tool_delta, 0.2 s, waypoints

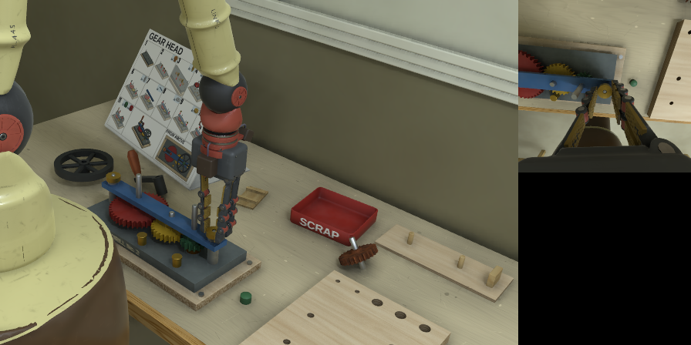R -29 698 1040, -1 100 -1, 85 0 -52, 29. Base. Camera 823, 4 48 87, 100 -8 0

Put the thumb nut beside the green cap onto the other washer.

R500500501500500484515 B500500500
